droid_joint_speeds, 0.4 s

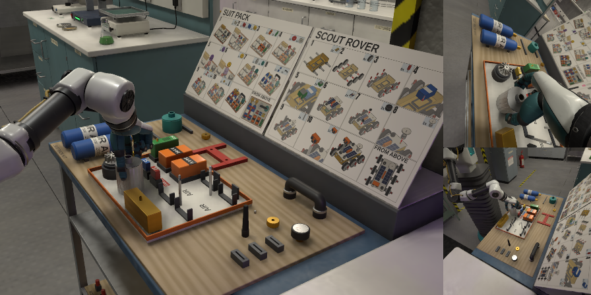R joints 0 37 110 50 -71 -19, 431 -337 63, -1 -2 -100, 86 52 -2, 66, tips 15 6 124, 24 87 125, 6 88 126, -10 41 65, -22 40 59. Torso joints 445. Base. Camera -200 -1060 535, 73 54 -42, 59 -81 0

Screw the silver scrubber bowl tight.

[0.70, -0.15, -0.76, 0.73, -1.11, -2.00, 0.31, 0.000, 0.000, 0.000, 0.000, 0.000, 0.000, 0.000, 0.000, 0.000, 0.000, 0.000, 0.000, 0.000, 0.000, 0.000, 0.000, 0.000, 0.000, 0.000]
